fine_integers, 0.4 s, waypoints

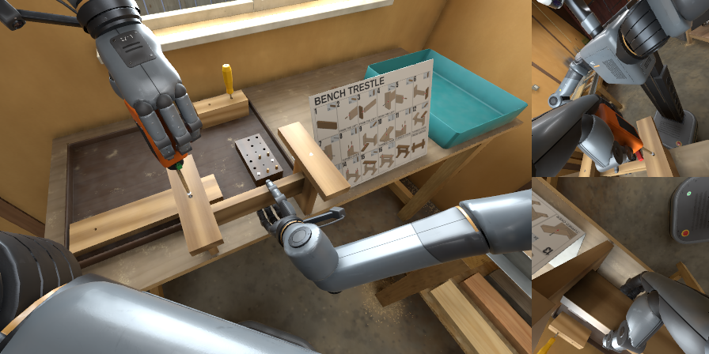R 438 104 946, 75 66 -3, -2 -2 -100, 63, tips 17 7 124, 27 86 125, 6 87 125, -16 87 121. L 324 236 1215, 1 -1 -100, 53 85 0, 35, tips 17 -21 123, 26 -73 125, 6 -73 125, -14 -67 121. Base. Camera 120 20 1465, 57 17 -80, 29 -96 0
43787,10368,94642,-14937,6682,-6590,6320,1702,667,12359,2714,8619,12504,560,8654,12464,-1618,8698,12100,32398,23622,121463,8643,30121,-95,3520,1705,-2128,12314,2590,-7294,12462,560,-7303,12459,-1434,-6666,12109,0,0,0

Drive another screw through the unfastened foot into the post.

43692,10271,94241,-15019,6757,-6529,4840,2207,5617,11055,2815,6026,12192,260,7054,12161,-2018,8098,12097,32404,23634,120722,8691,30135,-110,2023,2276,-6246,10604,2397,-4656,11630,560,-5208,11661,-1478,-6657,12113,-2,0,-1
